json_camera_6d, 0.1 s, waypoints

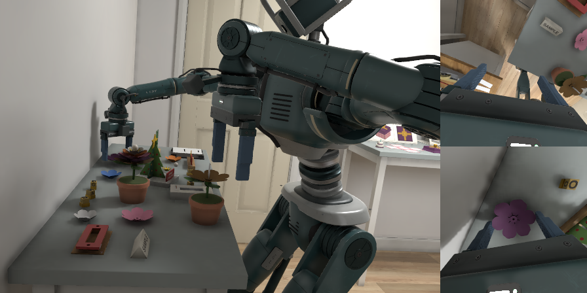R -364 31 1362, -9 97 21, 60 -11 79, 89. L 16 30 672, -9 98 19, -34 -21 92, 109. Base. Camera 367, 9 -98 -20
{"right": {"position": [-0.364, 0.031, 1.362], "rotation": [-0.791, -0.199, 0.579, 0.605, -0.111, 0.789], "gripper": 0.089}, "left": {"position": [0.016, 0.030, 0.672], "rotation": [-0.937, -0.015, -0.349, -0.338, -0.210, 0.917], "gripper": 0.109}, "base": [0.000, 0.000, 0.000]}

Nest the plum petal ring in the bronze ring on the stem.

{"right": {"position": [-0.349, -0.022, 1.342], "rotation": [-0.799, -0.203, 0.566, 0.593, -0.114, 0.797], "gripper": 0.088}, "left": {"position": [0.015, 0.030, 0.673], "rotation": [-0.936, -0.013, -0.351, -0.340, -0.215, 0.916], "gripper": 0.109}, "base": [0.000, 0.000, 0.000]}
